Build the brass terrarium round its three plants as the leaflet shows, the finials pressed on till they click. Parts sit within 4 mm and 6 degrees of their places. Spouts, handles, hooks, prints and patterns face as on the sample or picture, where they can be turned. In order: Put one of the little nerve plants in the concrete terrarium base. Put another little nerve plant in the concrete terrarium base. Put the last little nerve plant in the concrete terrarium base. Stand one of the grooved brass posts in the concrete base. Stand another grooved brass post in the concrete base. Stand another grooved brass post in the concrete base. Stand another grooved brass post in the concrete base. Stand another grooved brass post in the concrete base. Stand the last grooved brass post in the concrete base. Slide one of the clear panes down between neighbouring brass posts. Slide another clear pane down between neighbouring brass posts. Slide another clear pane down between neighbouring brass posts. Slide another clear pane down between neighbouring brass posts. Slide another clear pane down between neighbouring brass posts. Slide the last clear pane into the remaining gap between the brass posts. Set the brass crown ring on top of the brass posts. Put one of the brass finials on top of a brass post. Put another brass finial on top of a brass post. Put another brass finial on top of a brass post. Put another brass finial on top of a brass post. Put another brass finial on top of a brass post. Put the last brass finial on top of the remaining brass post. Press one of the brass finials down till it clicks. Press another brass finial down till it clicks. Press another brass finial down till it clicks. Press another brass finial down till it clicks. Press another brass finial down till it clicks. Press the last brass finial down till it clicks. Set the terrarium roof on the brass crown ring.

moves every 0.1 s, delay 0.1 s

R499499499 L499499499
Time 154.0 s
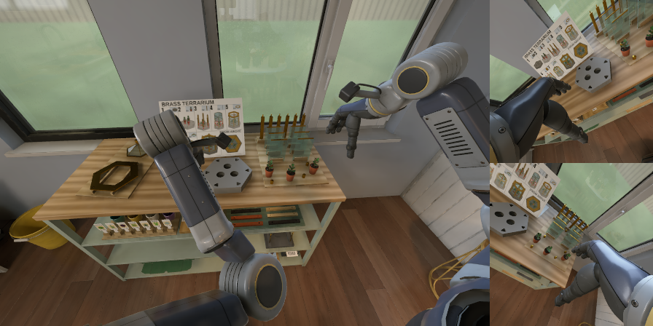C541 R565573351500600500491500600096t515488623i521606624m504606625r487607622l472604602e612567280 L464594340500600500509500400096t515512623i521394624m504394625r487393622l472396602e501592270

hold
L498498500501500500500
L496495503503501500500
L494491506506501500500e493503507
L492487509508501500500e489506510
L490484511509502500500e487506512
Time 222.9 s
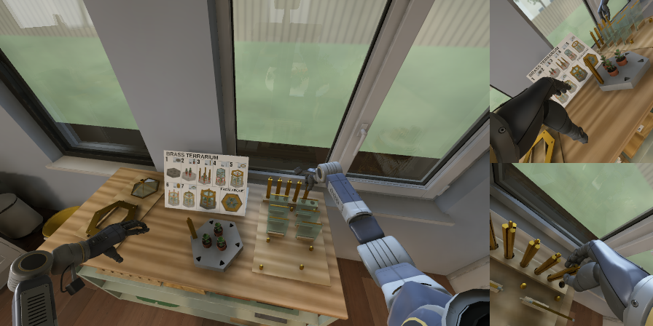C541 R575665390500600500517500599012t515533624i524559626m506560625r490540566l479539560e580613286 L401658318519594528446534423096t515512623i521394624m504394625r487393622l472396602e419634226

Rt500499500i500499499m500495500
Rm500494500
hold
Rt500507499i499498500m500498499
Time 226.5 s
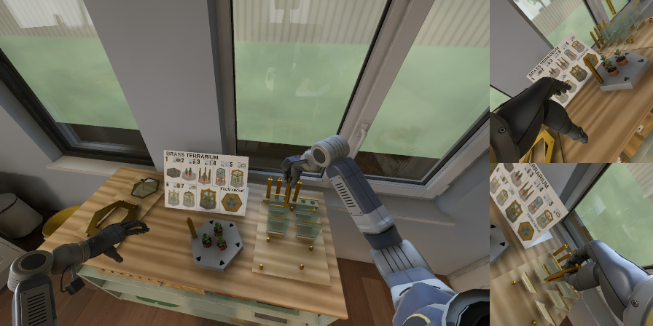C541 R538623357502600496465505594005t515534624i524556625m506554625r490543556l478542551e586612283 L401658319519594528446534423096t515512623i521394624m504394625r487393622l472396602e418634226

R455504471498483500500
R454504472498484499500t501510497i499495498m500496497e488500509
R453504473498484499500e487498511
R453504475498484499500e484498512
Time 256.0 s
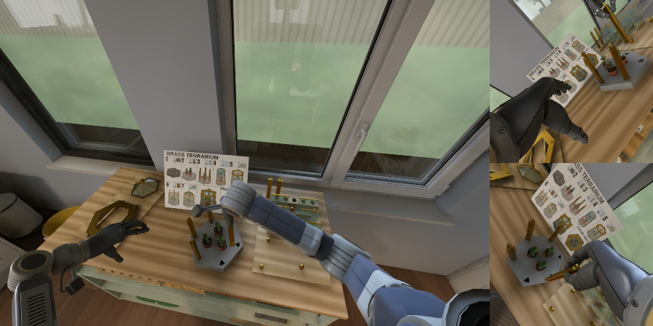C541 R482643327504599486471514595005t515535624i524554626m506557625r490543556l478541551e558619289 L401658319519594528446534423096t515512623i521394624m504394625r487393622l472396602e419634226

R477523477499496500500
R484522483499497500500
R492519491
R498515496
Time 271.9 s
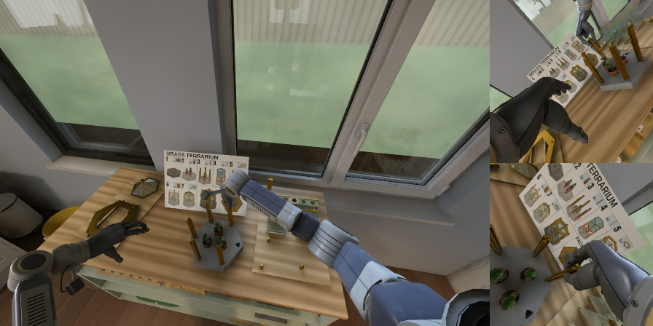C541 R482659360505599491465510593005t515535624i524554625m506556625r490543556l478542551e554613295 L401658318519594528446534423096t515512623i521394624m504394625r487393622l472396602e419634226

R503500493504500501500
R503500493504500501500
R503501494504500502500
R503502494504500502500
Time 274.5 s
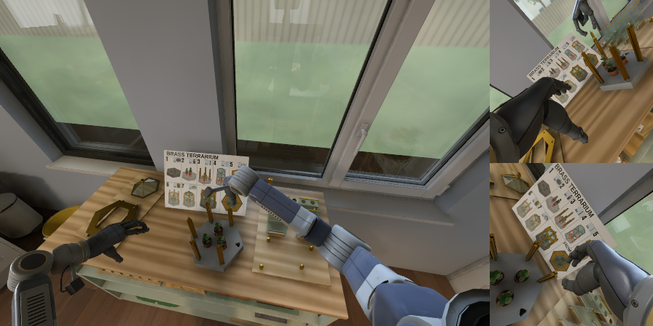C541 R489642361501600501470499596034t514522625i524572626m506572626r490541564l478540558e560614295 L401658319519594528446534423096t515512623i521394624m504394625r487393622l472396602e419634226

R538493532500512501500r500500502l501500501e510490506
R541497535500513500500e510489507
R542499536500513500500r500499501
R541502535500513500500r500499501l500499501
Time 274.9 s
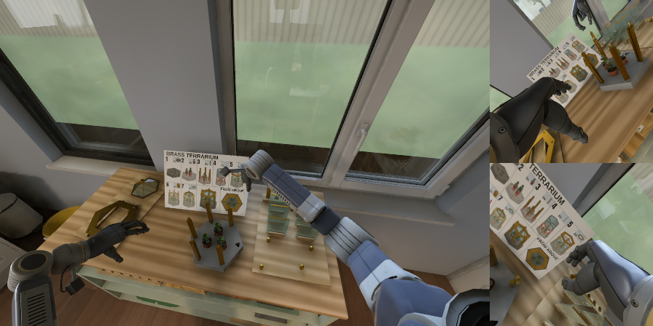C541 R503641374500600500486500599034t514522625i524572626m506572626r490541566l479540559e563610296 L401658318519594528446534423096t515512623i521394624m504394625r487393622l472396602e419633226

R540504534500513500500
R539506534501513500500
R537508531501512500500
R531510526500510500500
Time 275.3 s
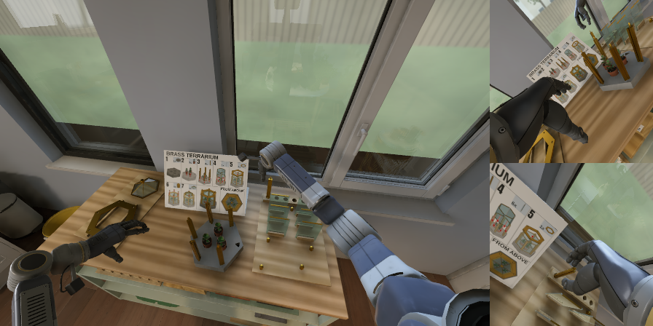C541 R520643389500600500506500600034t514522625i524572626m506572626r490540566l478539560e564607299 L401658318519594528446534423096t515512623i521394624m504394625r487393622l472396602e419634226

R524512520500508500500
R516513513501505500500
R510512507501503500500
R505508502
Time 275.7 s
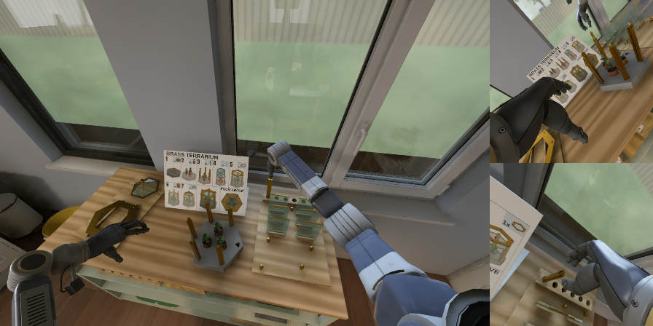C541 R530649398500600499516501599034t514522625i524572626m506572626r490540566l478539560e563603301 L401658318519594528446534423096t515512623i521394624m504394625r487393622l472396602e419634226

R501504500
R500502499
hold
hold
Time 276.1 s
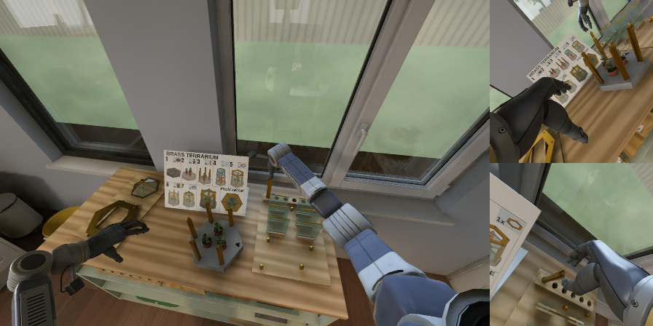C541 R530651398500600500517500599034t514522625i524572626m506572626r490540566l478539560e562604302 L401658318519594528446534423096t515512623i521394624m504394625r487393622l472396602e419634226

hold
hold
hold
R500499498
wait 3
R501506499t501506500i500493500m500494500e500498501
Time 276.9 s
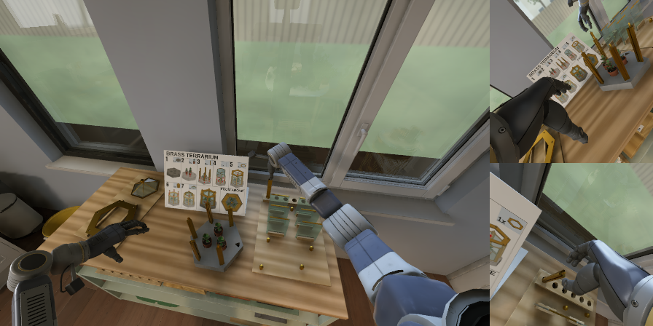C541 R530651398500600500517500599034t514522625i524572626m506572626r490540566l478539560e562604301 L401658318519594528446534423096t515512623i521394624m504394625r487393622l472396602e419634226

R501514499
R501522499t500505500i500493500m500494500
R500527498t500505500i500493500m500494500
R500524498t500504500i500493500m500494500
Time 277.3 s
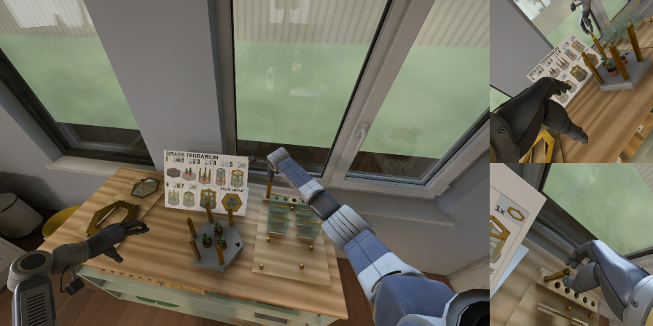C541 R530660398500600500517500599020t515529625i524563626m506564626r490540566l478539560e561605301 L401658318519594528446534423096t515512623i521394624m504394625r487393622l472396602e419634226

R501517499t500504500i500493500m500494500
R501508499t500505500i499493500m500494500
Rt500505500i499493500m500494500
Rt500500499i500496499m500494499
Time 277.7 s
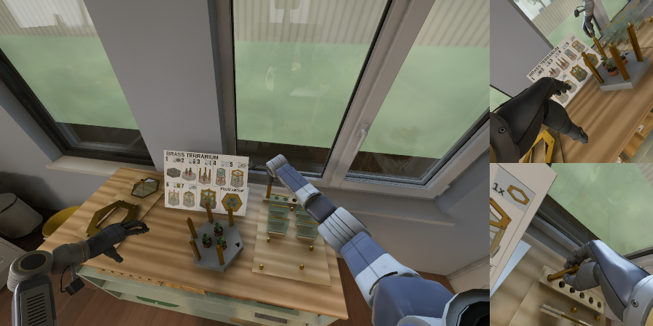C541 R530665398500600500517500599009t515533625i524556627m506557626r490540566l478539560e559606300 L401658318519594528446534423096t515512623i521394624m504394625r487393622l472396602e419634226

Rt500500499i500498498m500493499
Rt501512497i499493498m500496498r500500499l501500499
Rt502522493i498491497m500495496r500500497l501500497
Rt502520494
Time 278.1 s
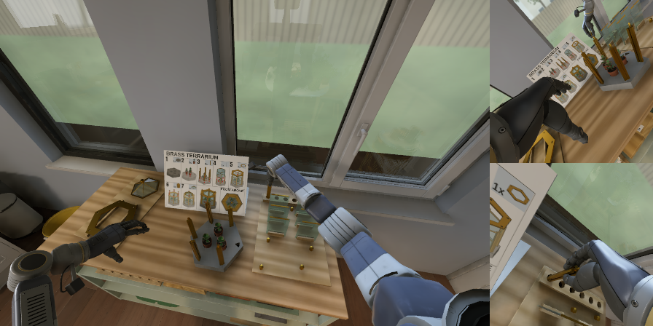C541 R530665398500600500517500599005t515534624i525553626m506555626r490540565l479539558e559606300 L401658318519594528446534423096t515512623i521394624m504394625r487393622l472396602e419634226

Ri497490496m499492496r500500497l501500497
Rm499491496r500500497l501500497
Rr500500497
Rt502515495r500500497l500500498
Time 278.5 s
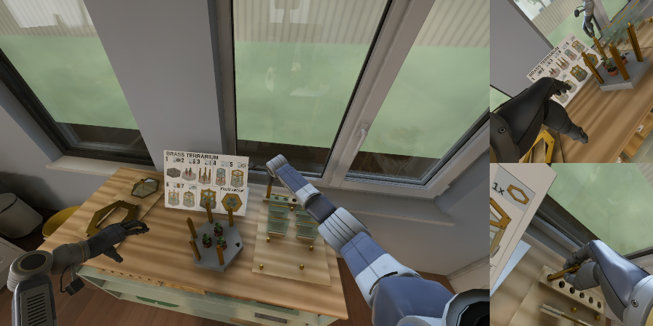C541 R530665398500600500517500599004t515535624i525553626m506555625r491540561l480539555e559606300 L401658318519594528446534423096t515512623i521394624m504394625r487393622l472396602e419634226

R501498499t502514496i497491497m500493497r500500497l500500498
R501496499t502513496i497492497m500494497
R501491499t502512496r499501498l500501498
R500486498t501511497
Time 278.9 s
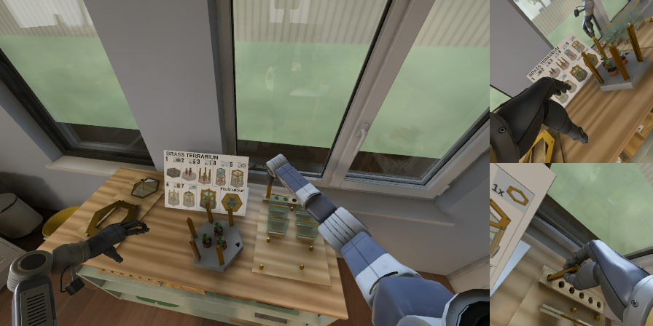C541 R530663398500600500517500599004t515535624i524553626m506556626r490540558l479540553e560606300 L401658318519594528446534423096t515512623i521394624m504394625r487393622l472396602e419634226

R500479498i498492497m500495497r500501498
R499474496500498500500r500501499l500501499
R495475489500493500500t502512496m500494497
R489480482499488500500r500502499
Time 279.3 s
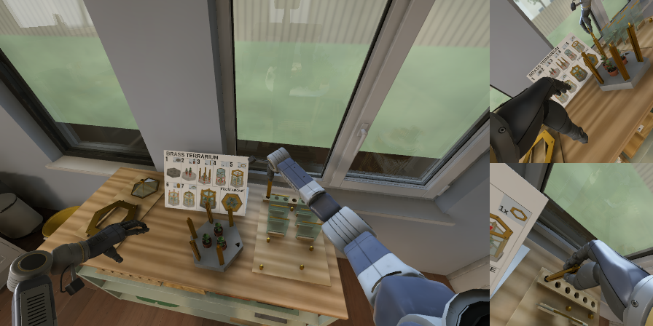C541 R529655397500600500514500599004t515535625i525553626m506556625r490541557l479541551e562605300 L401658318519594528446534423096t515512623i521394624m504394625r487393622l472396602e419634226

R486485477498485500500l500501500e512504494
R484489475498483500500e512504494
R484492474498482500500
R483494473498482500500
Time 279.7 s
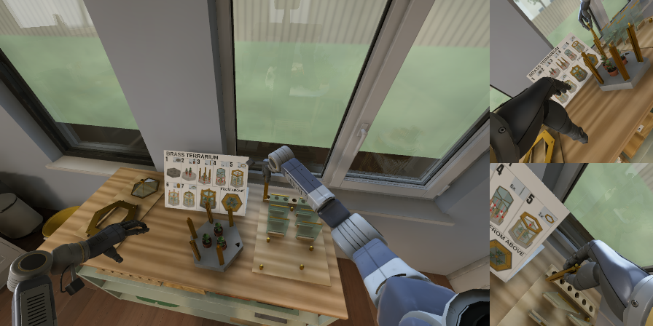C541 R523649388500600498491502600004t515535624i525553626m506556625r490543556l478542551e567608297 L401658318519594528446534423096t515512623i521394624m504394625r487393622l472396602e419633226

R483494474498482500500
R483496473498481500500
R483497473498481499500
R483497473498482499500
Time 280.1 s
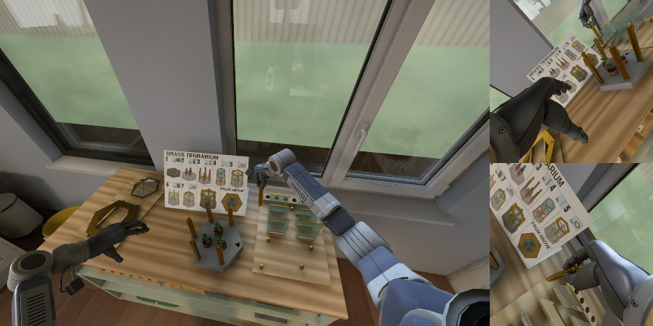C541 R514647375503600495460505592004t515535624i525553626m506556625r490543556l478542551e571612293 L401658318519594528446534423096t515512623i521394624m504394625r487393622l472396602e419634226

R483497474498482499500
R483497473498482499500
R483497473498482499500
R483498473498482499500e501499501
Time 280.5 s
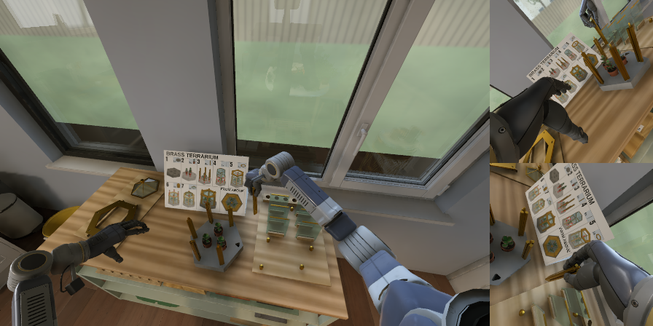C541 R506646363506600494437508577004t515535624i525553626m506556625r490543556l478542551e571613291 L401658318519594528446534423096t515512623i521394624m504394625r487393622l472396602e419634226

R483499473498481499500e501498501
R483499473498481499500e499499501
R482500473498482499500e497500501
R482501473498482499500
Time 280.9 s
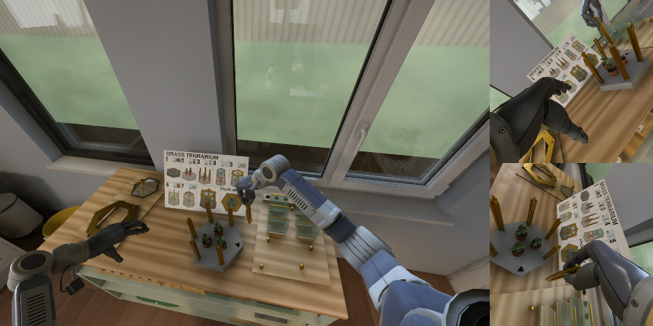C541 R499646352510599494418512556004t515535624i525553626m506556625r490543556l478542551e571613292 L401658318519594528446534423096t515512623i521394624m504394625r487393622l472396602e419634226

R483501473499482499500
R484502474499482499500
R484504475499483498500t503511497m500495498
R485506476500484498500
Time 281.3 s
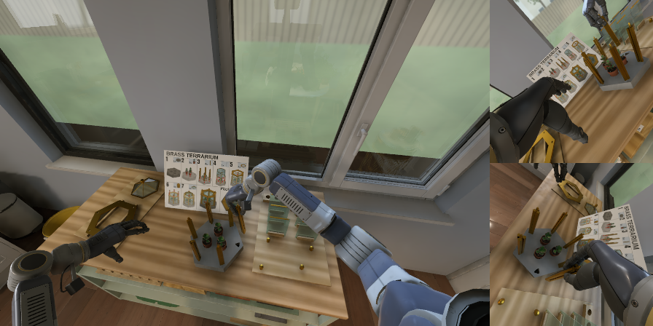C541 R492648342513599495407514535004t515535624i525553626m506556625r490543556l478542551e569613292 L401658318519594528446534423096t515512623i521394624m504394625r487393622l472396602e419634226

R488510480500487499500
R491513484499490500500
R496515491499494500500
R499513496
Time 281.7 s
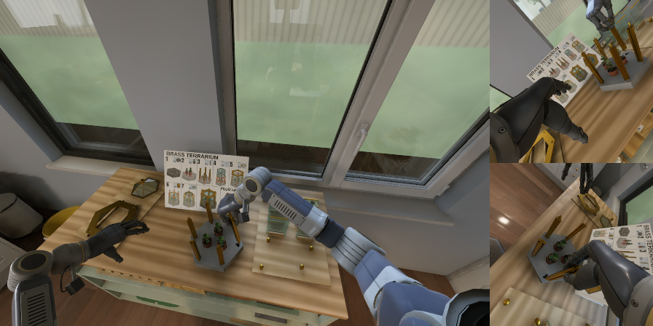C541 R487653335515599497403515517005t515535624i525553626m506556626r490543556l478542551e567615292 L401658319519594528446534423096t515512623i521394624m504394625r487393622l472396602e419634226

R501508499
R501504499
hold
hold
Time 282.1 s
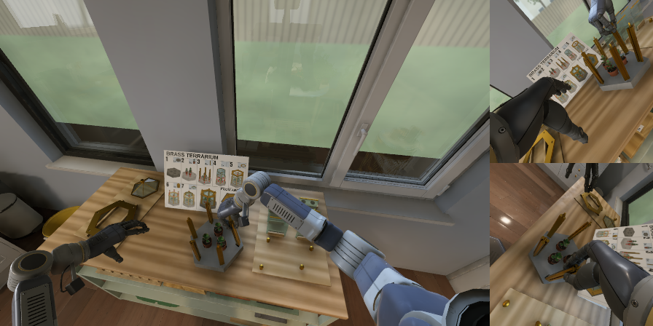C541 R487656335515599497403516517005t515535624i525553626m506556626r490543556l478542551e566616290 L401658318519594528446534423096t515512623i521394624m504394625r487393622l472396602e419634226

R501499499
hold
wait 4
R500500499501501500500
R500502498501502499500
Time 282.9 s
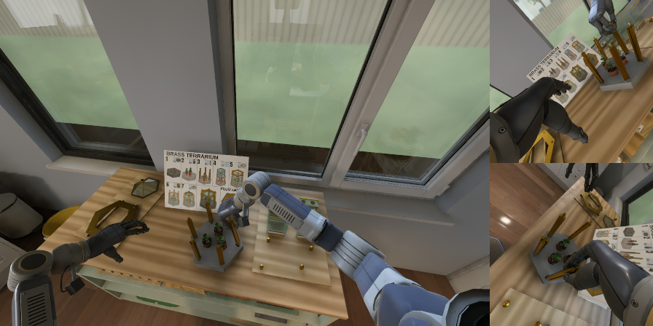C541 R487656335515599497403515517005t515535624i525553626m506556626r490543556l478542551e566616290 L401658319519594528446534423096t515512623i521394624m504394625r487393622l472396602e419634226

R500503498501502499500
R500504499
R499503499
R498501499
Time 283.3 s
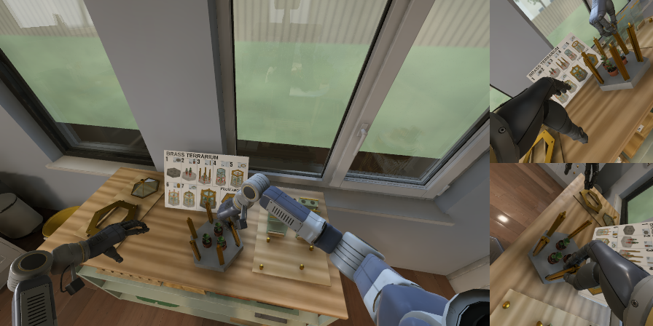C541 R486658335516599498403516519005t515535624i525553626m506556626r490543556l478542551e566617290 L401658319519594528446534423096t515512623i521394624m504394625r487393622l472396602e419634226

hold
R502499500501500502500e504499499
R505499499501500504500
R507499498501500504500
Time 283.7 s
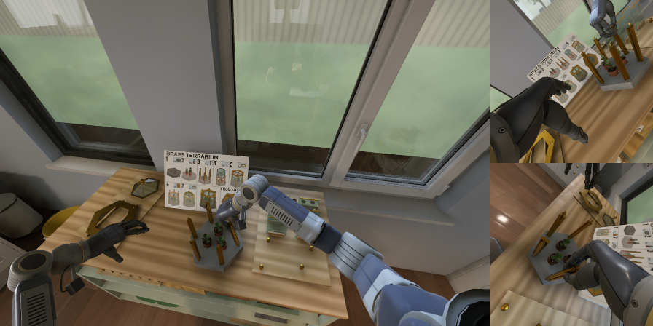C541 R486659335514599499403514519005t515535624i525553626m506556626r490543556l478542551e567617288 L401658318519594528446534423096t515512623i521394624m504394625r487393622l472396602e419634226

R507500498501501504500
R507500498501500504500
R507500498501500504500
R507501498501500505500
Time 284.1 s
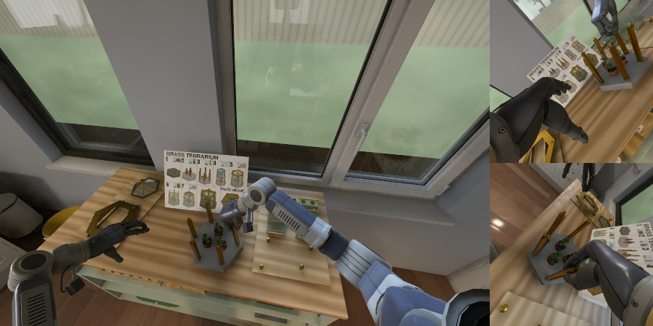C541 R488659334509600500402509520005t515535624i525553626m506556626r490543556l478542551e569620285 L401658319519594528446534423096t515512623i521394624m504394625r487393622l472396602e419634226

R506501498500500504500
R506502498500500504500
R505502498
R503503498
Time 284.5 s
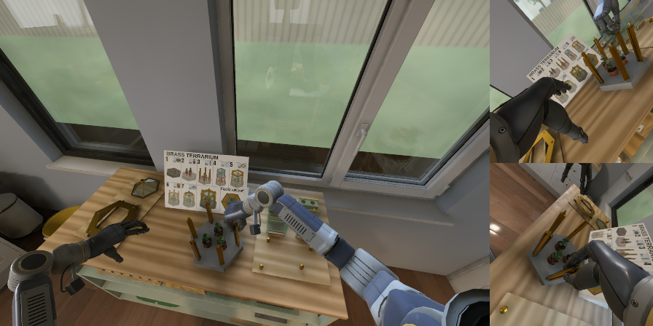C541 R491660334502600500402502520005t515535624i525553626m506556626r490543556l478542551e572623280 L401658319519594528446534423096t515512623i521394624m504394625r487393622l472396602e419634226

R502504499500500501500
R501505500
R501505499
R501504498
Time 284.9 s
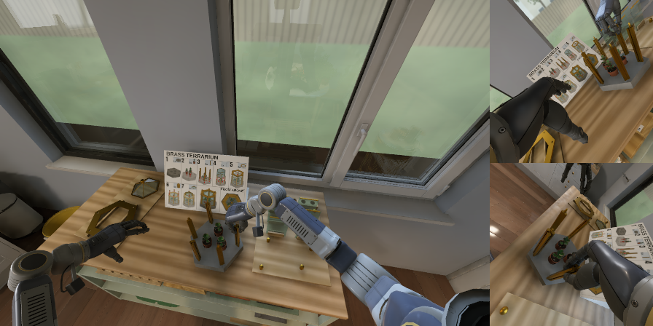C541 R491662334501600500402501520005t515535624i525553626m506556626r490543556l478542551e571624279 L401658319519594528446534423096t515512623i521394624m504394625r487393622l472396602e419634226

R501503499
hold
hold
R501500499t502509497i498494498m500496498
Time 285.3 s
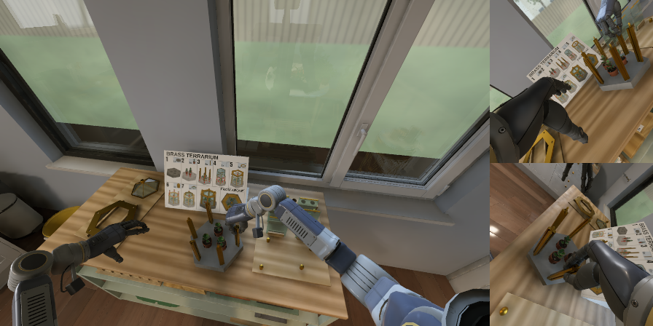C541 R491663334501600500402501520005t515535624i525553626m507556626r490543556l478542551e571624279 L401658319519594528446534423096t515512623i521394624m504394625r487393622l472396602e419634226

R501499499t501503499i499498499m500499499
R501498499t500499500i500501500m500501500
R501496499t500498500i500502500m500502500
R501491499t500497500i500503500m500503500
R501486499t500496500i500504500m500504500
R501481499t500489500i499516499m500512500r500500503l501498502
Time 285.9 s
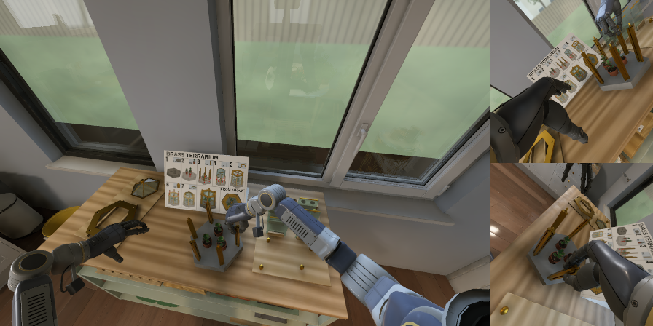C541 R491661334501600500402501520011t515531625i525556626m506559626r490543556l478542551e572623279 L401658319519594528446534423096t515512623i521394624m504394625r487393622l472396602e419634226

R500477499t500491500i499514499m500510500r500499504l500499503
R501471499t500496500i499509500r500498507l500498506
R502468499500502500500i499502500e505489513
R508474501500507501500r499501503l500500502
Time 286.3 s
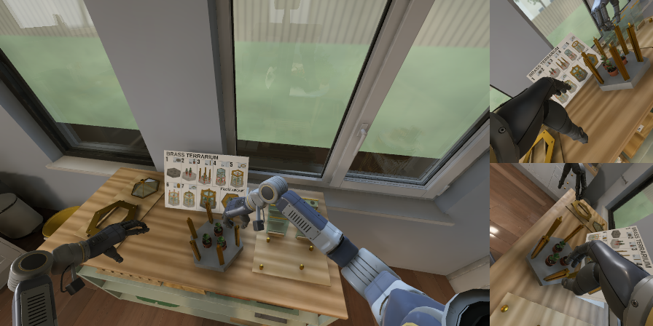C541 R491651334501600500402501520031t515523625i524570626m507569626r490541561l478540555e572621282 L401658319519594528446534423096t515512623i521394624m504394625r487393622l472396602e419634226

R514484504501512501500r500500502l500500502
R517493505501516501500r500500502
R518497504500518501500r500499502
R518500504500518501500l501500501
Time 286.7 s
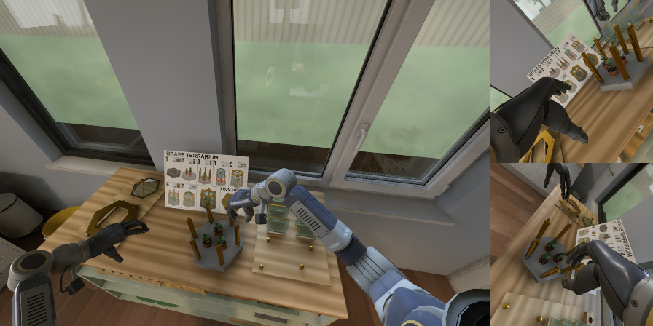C541 R497643336500600501408499539030t515524625i524569626m507570626r490541565l478539558e576622279 L401658319519594528446534423096t515512623i521394624m504394625r487393622l472396602e419634226

R519501505501518501500
R519502505501519501500
R519503505501519501500
R519503505501519501500
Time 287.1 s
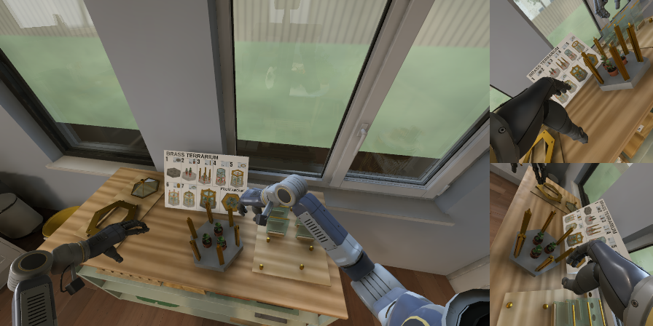C541 R504644338498600502420497560030t515524625i524569626m507570626r490540566l479539559e576625273 L401658319519594528446534423096t515512623i521394624m504394625r487393622l472396602e419634226

R519503505501519501500
R519504505502519501500
R519505505502519501500e496507484
R519505505501519501500
